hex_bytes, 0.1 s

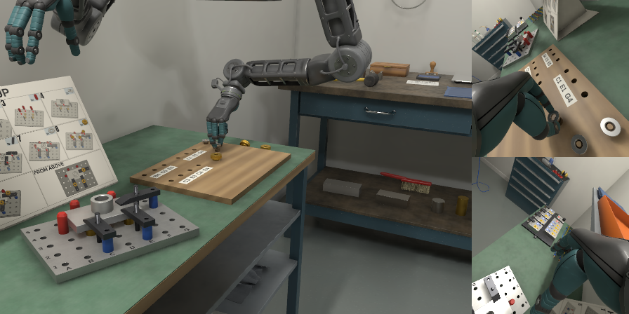R -317 101 850, 0 100 0, -38 0 -93, 96, tips 15 -12 123, 21 106 124, 4 106 125, -13 107 122. L -51 428 1395, 0 100 -1, 46 1 89, 10, tips 15 -28 124, 15 -62 125, 6 -44 71, -10 -40 63. Base. Camera 471, 0 32 95, 100 -1 0

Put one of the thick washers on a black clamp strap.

8008008008008008000008008008008008008008008008008008008007E473176E801801838FFF8008008008008008008008008008008007EF800800800
